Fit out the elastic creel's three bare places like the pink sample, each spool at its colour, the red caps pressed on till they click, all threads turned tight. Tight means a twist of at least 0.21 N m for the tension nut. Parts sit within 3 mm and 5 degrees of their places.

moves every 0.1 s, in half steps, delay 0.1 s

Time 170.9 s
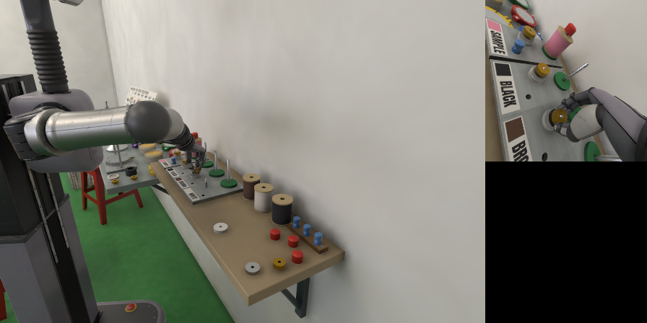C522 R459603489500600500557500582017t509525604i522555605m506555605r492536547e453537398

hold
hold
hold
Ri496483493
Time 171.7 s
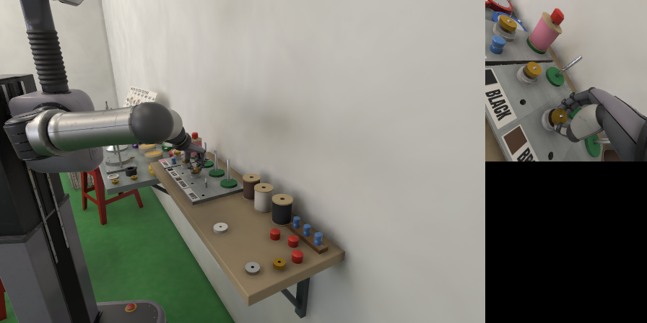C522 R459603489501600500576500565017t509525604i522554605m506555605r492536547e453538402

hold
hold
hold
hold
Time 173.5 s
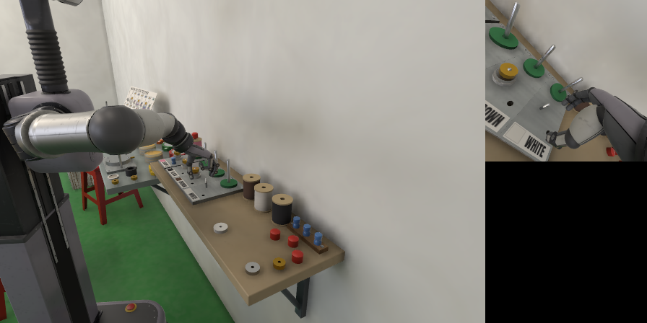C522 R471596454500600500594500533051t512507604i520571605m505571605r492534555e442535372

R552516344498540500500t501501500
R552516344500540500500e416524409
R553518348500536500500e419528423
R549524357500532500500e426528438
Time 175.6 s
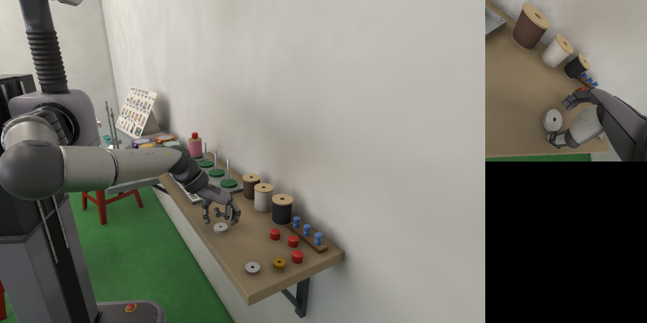C522 R486607413500600500600500500051t513508604i520571605m505571605r492534555e423543352

R500530504i500495500m500495500
R500520502t500505500i500495500m500495500
Ri500495500m500495500
Rt500504500i500495500m500495500
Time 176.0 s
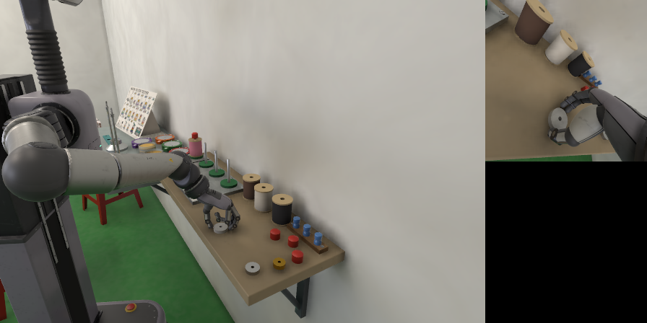C522 R487611413500600500600500500039t513513604i520565605m505565605r492534555e424544352

R498500502i500495500m500495500
Rt500499500i500495500m501500500
Ri500495500m500501500
Rt500504500i499499500m500498500
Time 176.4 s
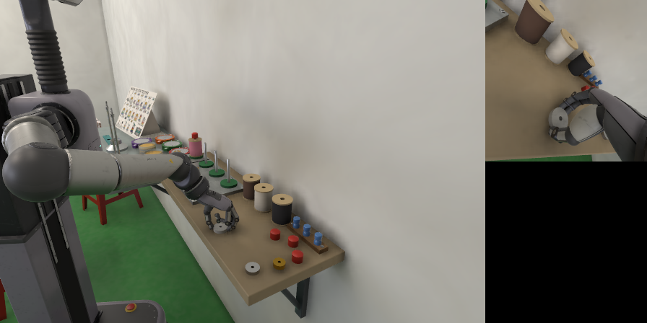C522 R487611413500600500600500500033t513515604i520560605m505561605r492534555e424544352

R498492502t501511499i499497499m500495499r500500499
R498484502t501517497i499494498m500492498r500500497
R500468502t501514497m500494498
R500458502t501514497i499492498m500492497
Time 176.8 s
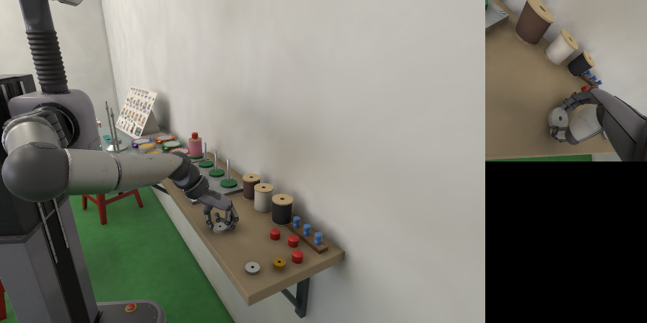C522 R486610413500600500600500500031t513517604i520559605m505561605r492534553e424543352

R500464502m500492498r500500498
Rt501514497r500500498
Rr500500498
Rt501515497r500500498
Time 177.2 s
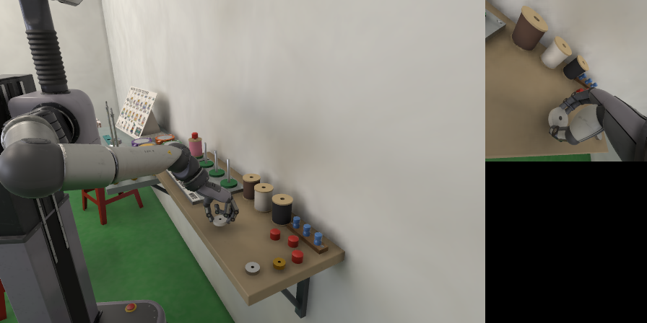C522 R487605413500600500600500500030t513517604i520559605m505560605r492534551e423542352

Rr500500498
Rr500501498
R496486506
R495462516
R487446545
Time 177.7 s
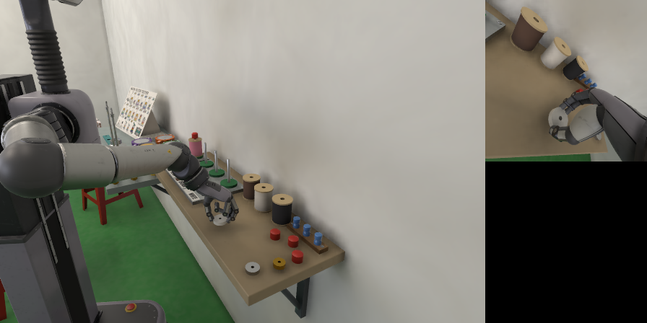C522 R487604414500600500600500500030t513517604i520559605m505560605r492534548e423542352

R477444584r500501499
R467454618e570474558
R463466639e585472581
R459476649e590472597
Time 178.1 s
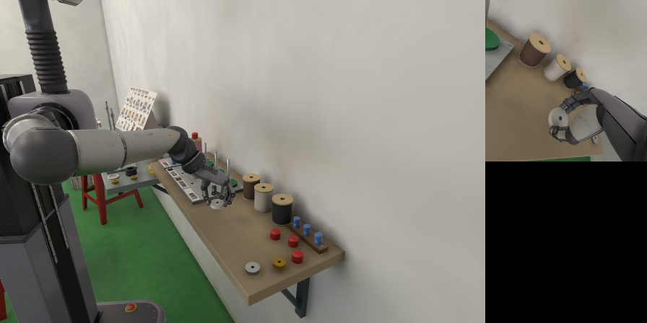C522 R484596424500600500600500500030t513517604i520559605m505560605r492535548e429538356

R457480651e589474615
R457482653e584478627
R457484651e573482636
R462496635502502500500e558492627
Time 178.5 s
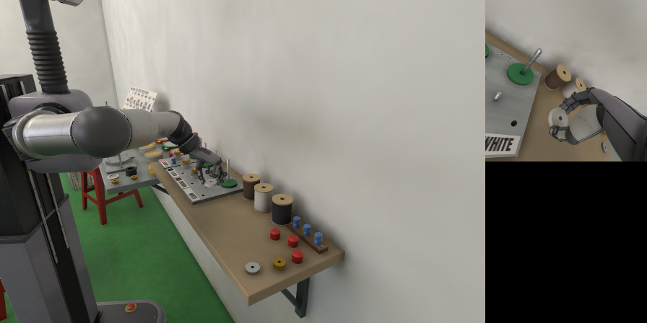C522 R477593448500600499600500500030t513517604i520559605m505560605r492536547e443533374

R469518608
R478530571
R486532537
R495522514
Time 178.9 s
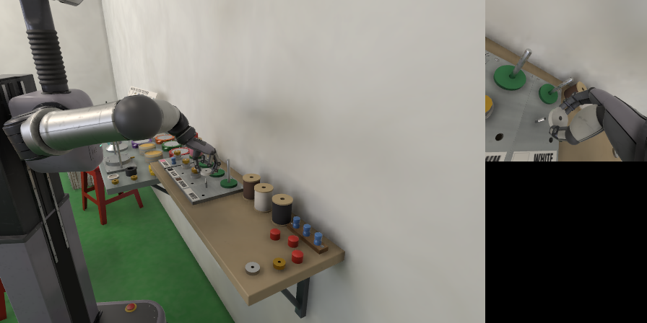C522 R472594466500600500600500499030t513517604i520559605m505560605r492536547e451533392

R496514504
hold
hold
hold
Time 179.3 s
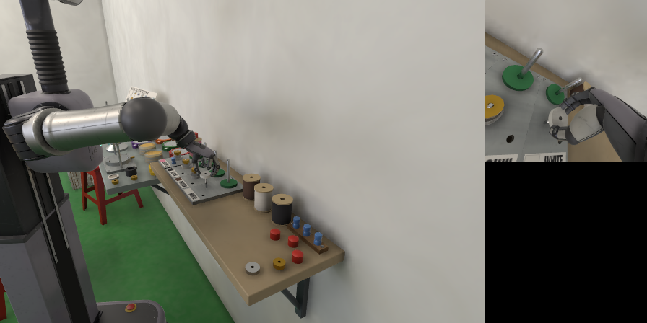C522 R471597468500600500600500499030t513517604i520559605m505560605r492536547e452534395

R500500500
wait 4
R498500500
hold
hold
R498500502496500500500
R498502504492500500500
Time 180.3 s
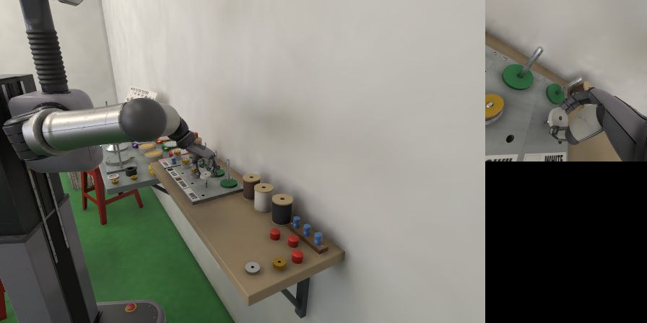C522 R471598468500600500600500499030t513517604i520559605m505560605r492536547e452535395

R498508504t502516496m499492497
R498514502
R498524502
R498534500
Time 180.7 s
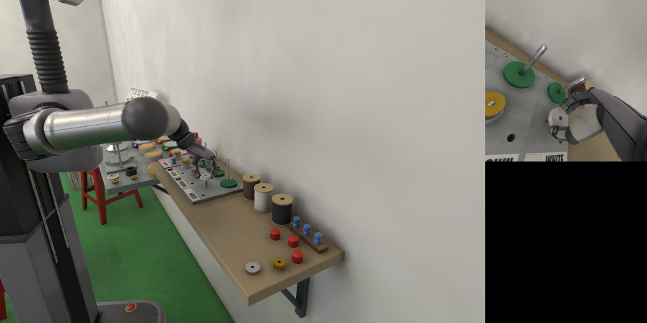C522 R471600468500600497600500499030t513517604i520559605m504560605r492536547e452535397

R498542502e504526508
R498544500e504528508
R498536502e504524504
R500522502
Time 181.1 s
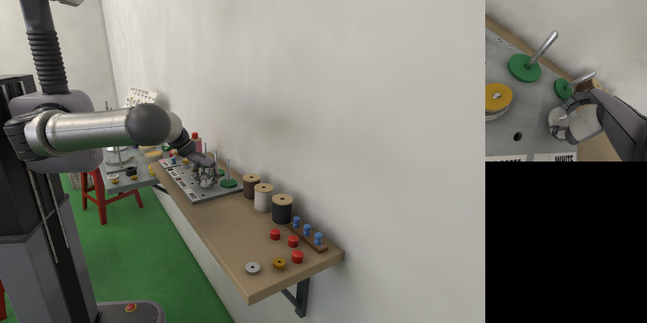C522 R471606468500600497600500499030t513517604i520559605m504560605r492536547e453538397

hold
hold
R498500500
Rt500516497
hold
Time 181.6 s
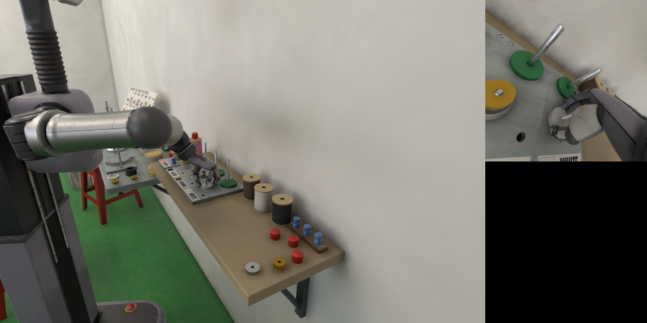C522 R471608468500600497600500499030t513517604i520559605m504560605r492536547e453540398

hold
Rt500508498i500496499m500496499
Rt501500500i500500501m500499500
R500498500t501498500i500502500m500501500
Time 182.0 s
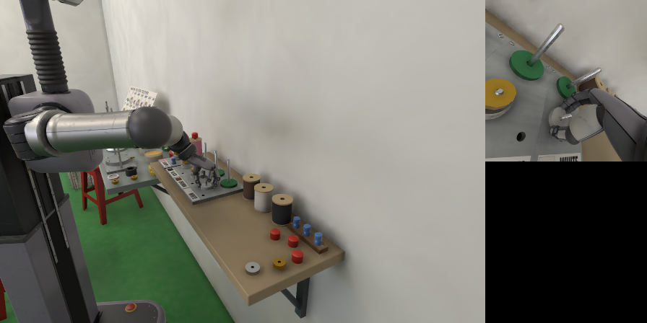C522 R471608468500600497600500499030t512517604i520559605m504560605r492536547e453540398

R500494500t501498500i500503500m500503500
R500478500t500497500i500504500m500504500
R503458492500502500500t500495500i500506500m500506500r500499502
R515448457500508500500t500496500i500506500r500499504
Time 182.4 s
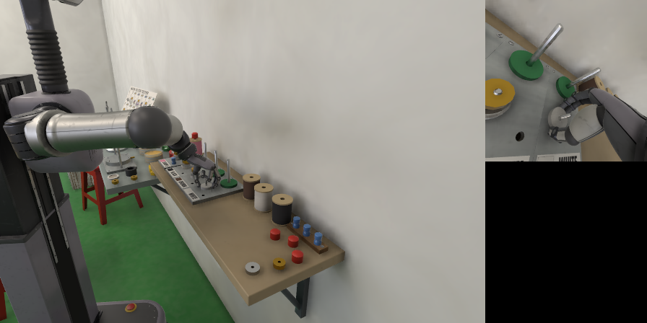C522 R471607468500600497600500499036t513514604i520562605m504563605r492536547e453539397

R529448414500516500500m501504500r500498505e473478418
R544464375500522500500r500499505
R553482352502528500500r500499504
R556496340500530498500t499500500r500500503
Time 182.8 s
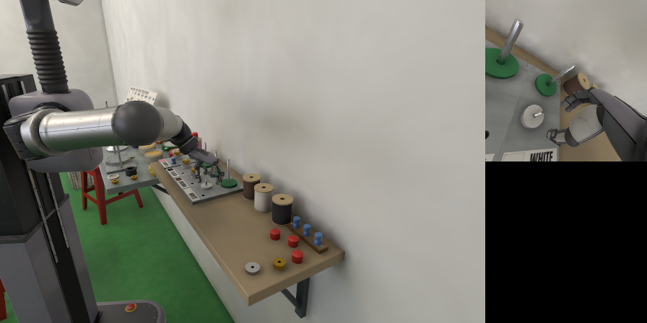C522 R475599457499600497600500492045t513511604i520568605m505568605r492534552e450535387

R556502340500534498500e435510392
R556502338500536498500e432514402
R556504338502538500500e430518412
R558502338502538500500e433520424
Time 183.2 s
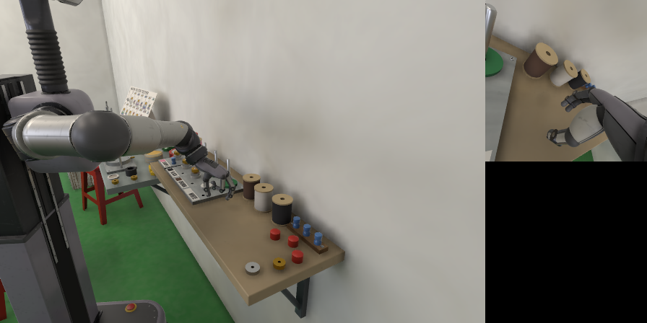C522 R485599432500600498597500475045t512510604i520568605m505568605r492534555e440536368

R558504338502538500500
R558504338500536498500
R558504338500534498500
R556504340500530498500
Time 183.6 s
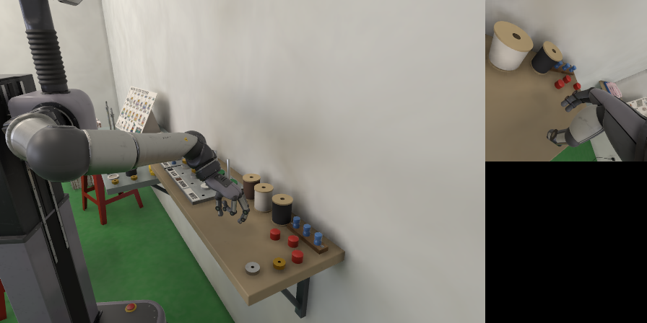C522 R495600405499600500589501455045t512510604i520568605m505568605r492534555e429539357

R553510348500526498500
R543524379500520498500
R529538418500514500500
R515536457500508500500
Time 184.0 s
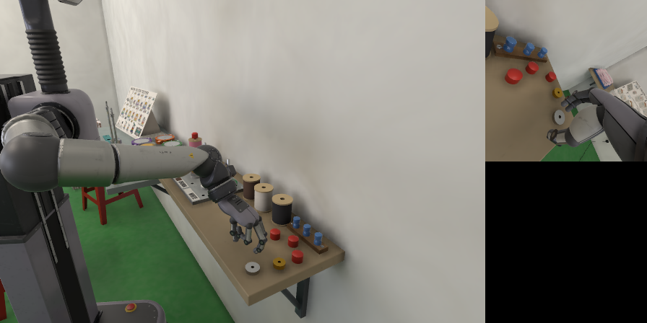C522 R505603379500600500581500441045t512510604i520568605m505568605r492534555e424541352

R507522484
hold
hold
R498500502
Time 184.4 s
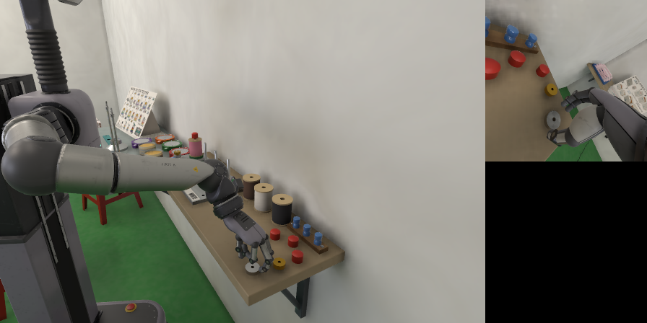C522 R506607375500600500579500439045t512510604i520568605m505568605r492534555e424541353

hold
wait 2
R498514502t500505500i500496500m500496500e502514500
R498526502i500495500m500495500e504516502
R498528502t500505500i500495500m500495500
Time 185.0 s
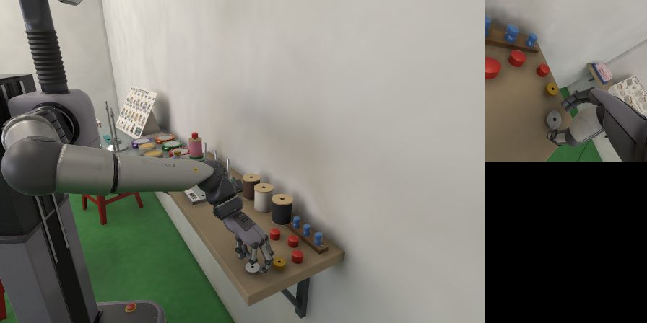C522 R506608375500600500579500439042t512512604i520567605m505566605r492534555e425543353

R500518502t500504500i500495500m500495500
Rt500504500i500495500m500495500
R498502502t500504500i500495500m500495500
Rt500504500i500495500m500495500
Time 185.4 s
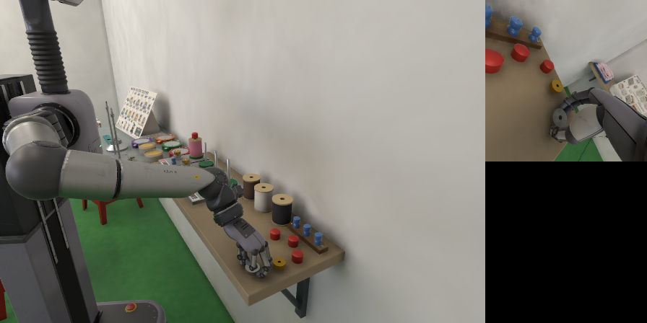C522 R506611375500600500579500439032t512517604i520561605m505561605r492534555e425543353

Rt500504500i500495500m500495500
Rt500502500i500495500m500495500
R500500502t500503499i499498499m500499499
R498494502t501509498i499497499m500497498r500500499
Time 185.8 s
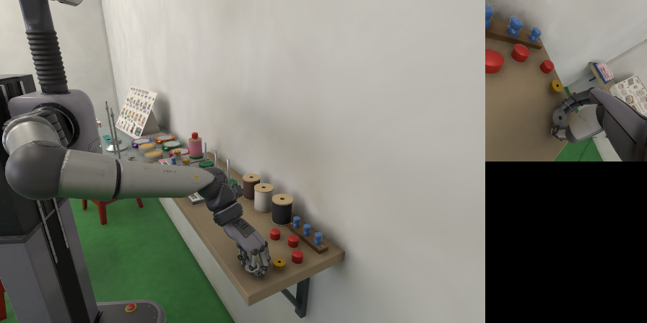C522 R506611375500600500579500439026t512518605i521557606m505557606r492534555e425543353

R498484502t501516496i499495498m500495497r500500497
R498468502t502517496i499493498m500493498
R500456502t501513497m500494498
R500462502t501510498i499495499m500495499r500500498
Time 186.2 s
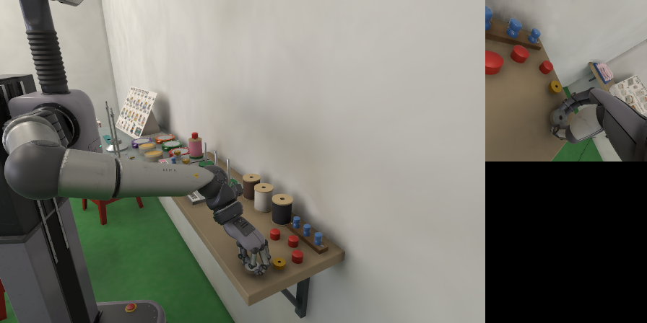C522 R506609375500600500579500439024t513520604i520557605m505557605r492534553e425543353

Rr500500498
R498490502498500500500r500500498
Rr500500498
hold
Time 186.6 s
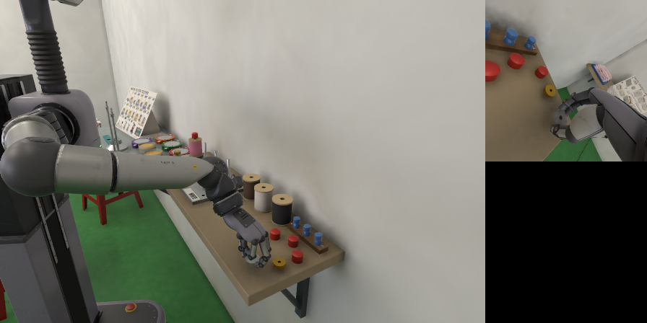C522 R506605375500600500579500439025t513520604i520557605m506557605r492534550e424542352

Rr500501498
hold
R498494504
R495474512500498500500
R490452531500494500500m499494498r499501499
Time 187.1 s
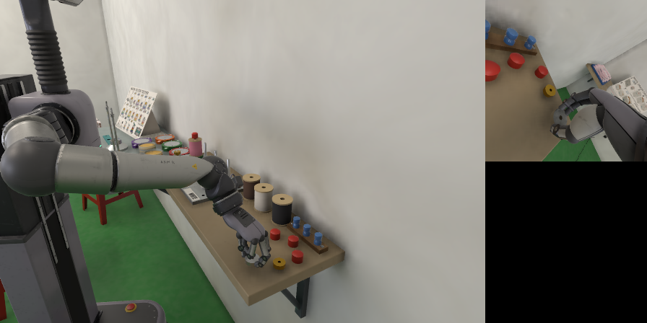C522 R506604376500600500579500439025t513520604i520557605m506557605r492535548e424541352

R476446568500488500500
R460452605500482500500
R450466633500476500500e517486513
R445476648500472500500t500512498i499494499r500501499e525488518
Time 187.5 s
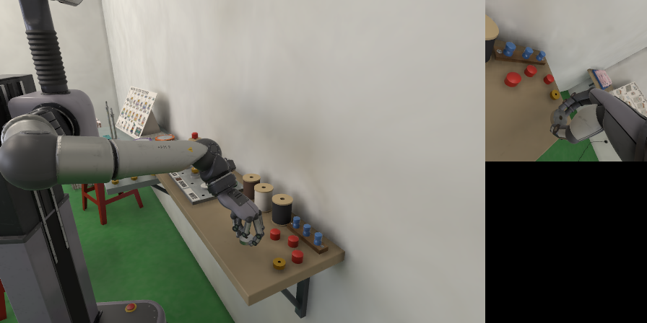C522 R502597386500600500583500445025t513520604i520557605m505557605r491536547e424539353

R443484652500470500500t500513497i499493499m500493498
R443488654500468500500t500510498i500495499m500495498
R441488654500466500500t500511497i500494498m500494498
R441488654500464500500t501510497i500495498e553482555
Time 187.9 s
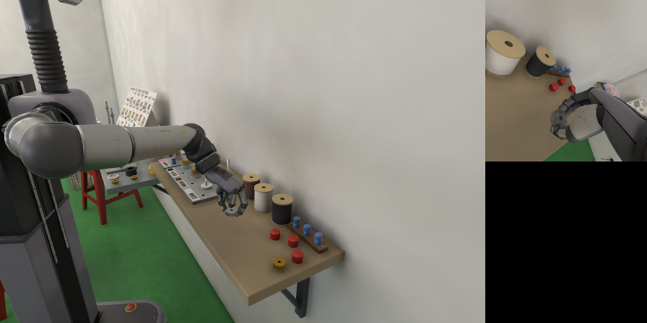C522 R492594414500600499592499462024t512520604i520557605m505557605r491537546e431536359

R441488654500464500500t501510498e558486565
R441488654502464502500i499496499
R443488654502466502500
R443486654502468500500t501512497i499495499
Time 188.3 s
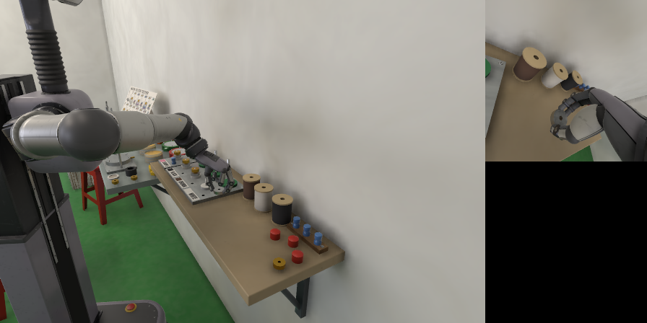C522 R483592438500600500598500481025t512520604i520557605m505557605r491537546e441533371

R443488652500472500500t501514497i499494499m500493498e557484609
R443494648500474500500t501515496i499493498m500493497e551492613
R452514623500480500500
R464530592500484500500m500492497
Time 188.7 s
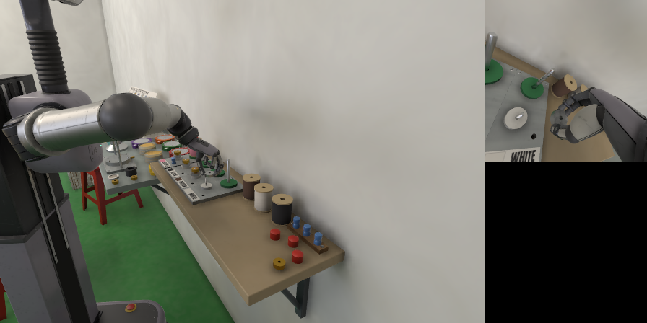C522 R475591459500600500600500494024t512520604i520556605m505557605r491537546e447531384

R479536553
R490528525t501513497i499495499m500494498
R497518508t500510498m500495499
R498512502502500500500
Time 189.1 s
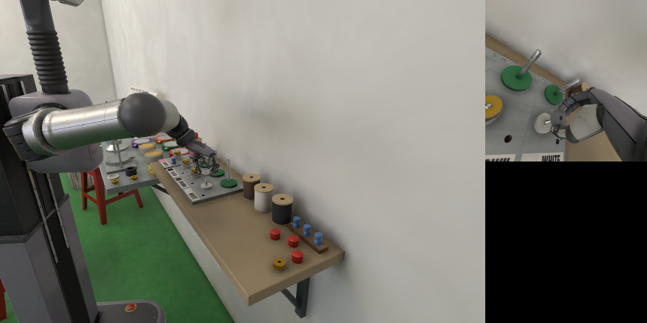C522 R471596468500600499600500499024t512520604i520556605m505557605r491537546e451532395

Ri499495499
Rm500494498
hold
hold
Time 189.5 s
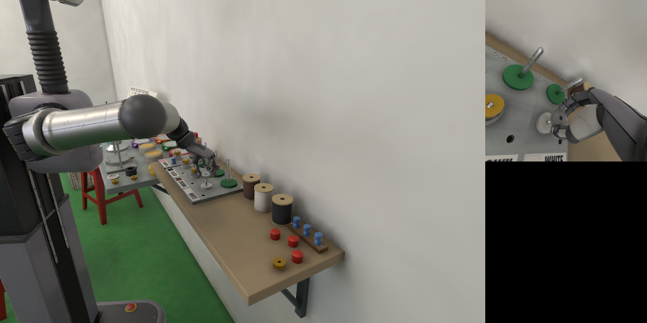C522 R471598468500600500600500499024t512520604i520557605m505557605r491537546e451533395

R498500502
R498502502498500498500
R498508504
R498514502
R498530502
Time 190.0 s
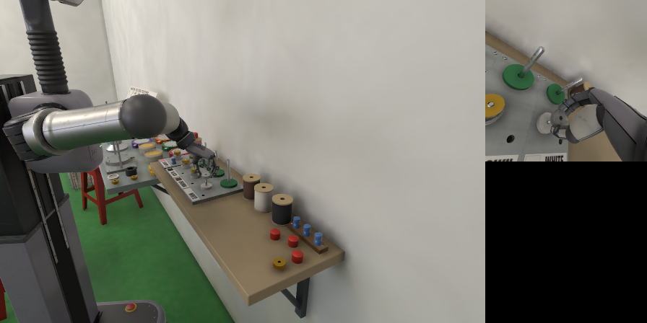C522 R471599468501600499600499499024t512520604i520556605m505557605r491537546e452534396

R498544502e506528508
R498542502
R498530500
hold
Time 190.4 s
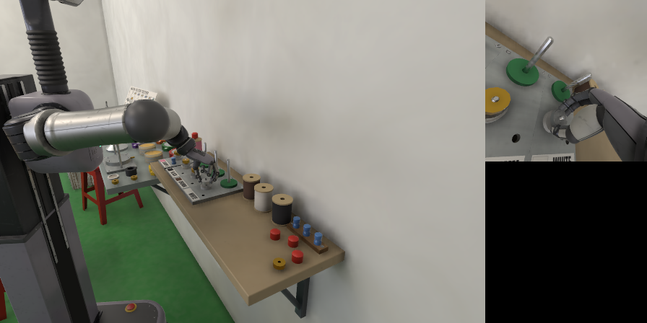C522 R471605469501600499600499499024t512520604i520556605m505557605r491537546e453537397

R498504500
hold
hold
Rt501508498i499497499m500496498
R500498502t500503500i500499500m500499500
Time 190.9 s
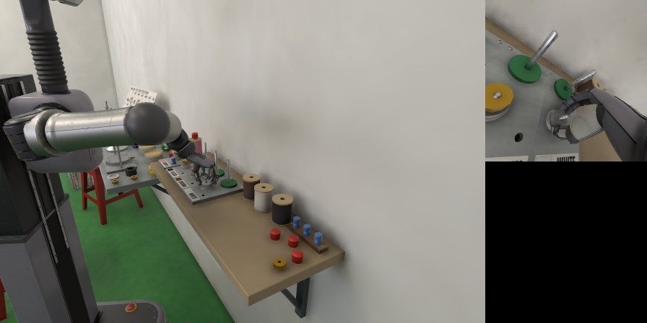C522 R471606468501600499600499499024t512520604i520556605m505557605r491537546e453538397

Rt500499500i500501500m500501500
R500492500t500498500i500502500m500502500
R500476498t500497500i500503500m500503500
R505458490500502500500t500496500i500504500m500504500
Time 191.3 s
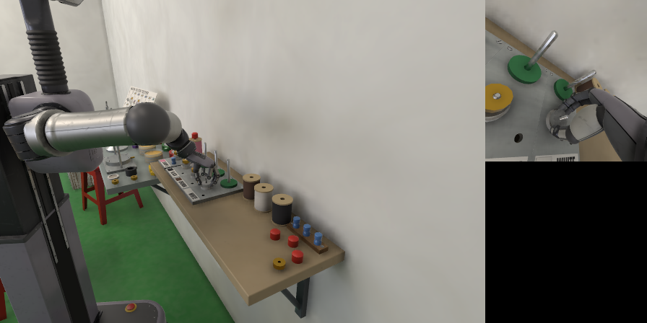C522 R471605468501600499600499499028t512518604i520558605m505559605r491537546e453537397

R523448454500506500500t500494500i500507500m500507500r500499504
R545450413500510500500t501496500i500506500e469478414
R564466376500514500500r501497506e457492388
R575484355500516500500r501498506e446502379
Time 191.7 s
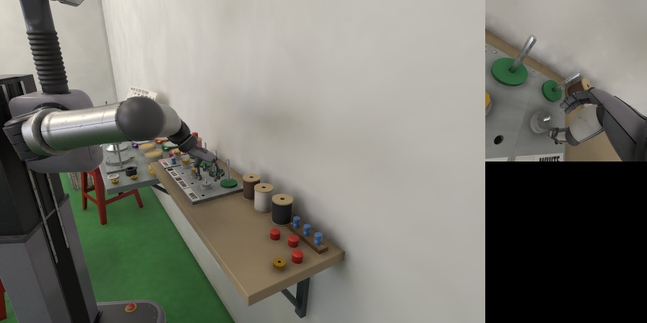C522 R476598460501600499600499496040t512513605i520565605m505565605r491536550e449533385

R581498347500518500500r500499504e441510387
R583504345500520500500r500500503e437516396
R582504343500522500500m501500500
R582506343500522500500
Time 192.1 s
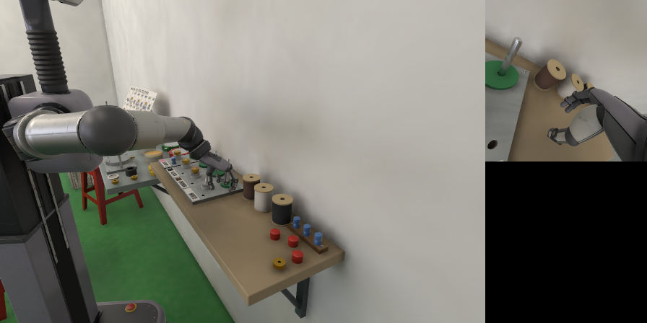C522 R489597436501600500599499486041t513512604i520566605m505566605r492534555e439535368

R582506343500522500500
R582506343500522500500
R584506342500522500500e466518464
R584506342498520500500
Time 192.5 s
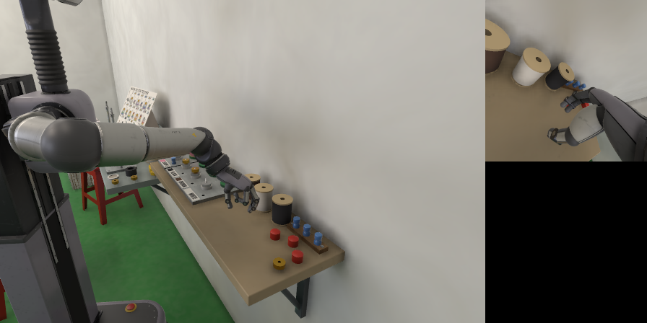C522 R503598410500600500597500474041t513512604i520566605m506566605r492534555e432537359

R583508345498518500500
R577512353498516500500
R561526382500514498500
R543536419
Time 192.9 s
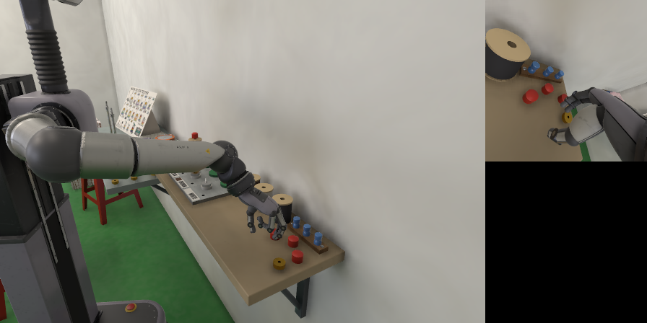C522 R517600386499600500593501464041t513512604i520566605m506566605r492534555e431539358

R521536457
R509522481
hold
hold
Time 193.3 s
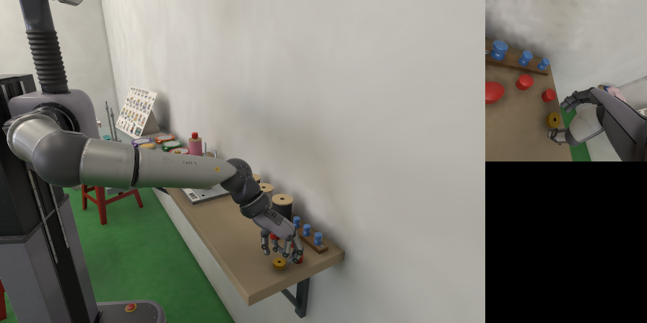C522 R521606378500600500592500462041t513512604i520566605m506566605r492534555e432541359

hold
hold
hold
hold
R498496504
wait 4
R498514502t500505500i500495500m500495500
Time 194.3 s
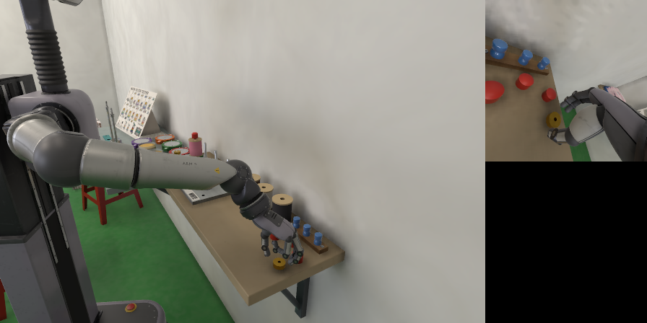C522 R521606378500600500592500462041t513512604i520566605m506566605r492534555e432541359

R498528502
R498530502t500505500i500495500m500495500
R498520502t500505500i500495500m500495500
Rt500504500i500495500m500495500
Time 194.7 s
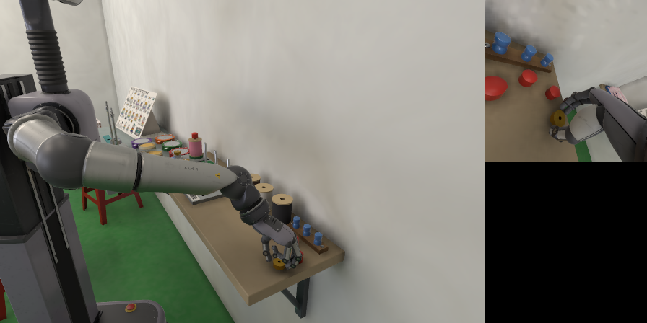C522 R521609378500600500592500462031t513517605i520561605m506561605r492534555e432542359

Rt500504500i500495500m500495500
Rt500504500i500495500m500495500
Rt500505500i500495500m500495500
R500498502t500500499m499500500
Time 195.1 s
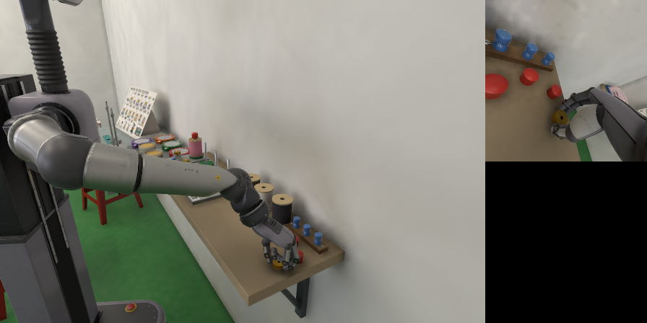C522 R521610378500600500592500462023t513520605i520555606m506556606r492534555e433542359

Rt500507498i499498499m499497498
R500492502t501513496i499496498m499495497r500500498e498502498
R498482502t501516496i499495498m500494497e498504496
R498466502t501514497m500494498r500500497
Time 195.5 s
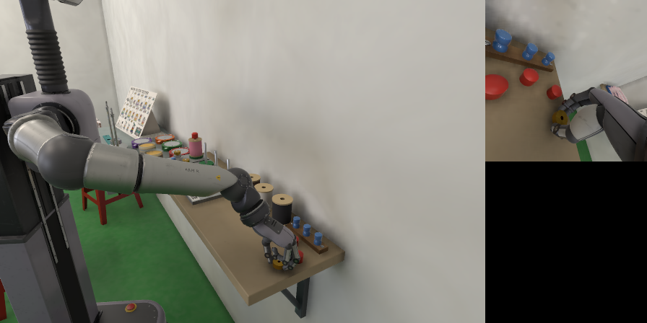C522 R521609378500600500592500462020t513522604i520554605m505555605r492534554e432543359

R498456502
R498462500i499494498m500493498r500500498
Rr500500498
hold
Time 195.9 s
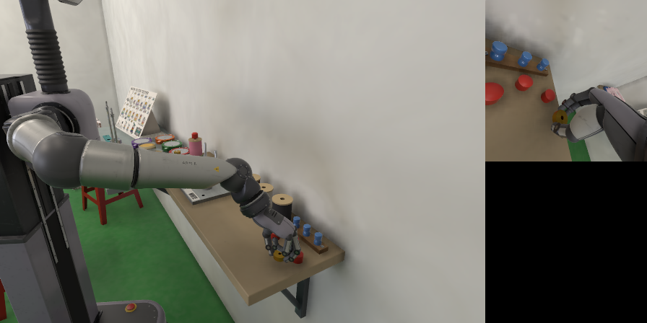C522 R521604378500600500592500462020t513522604i520554605m505555605r492534552e432541358

Rt501514496r500500498
Ri499494498r500500498
Rt501515496i499493498r500500498
R495484510m500492497r500501498
R489460521500498500500
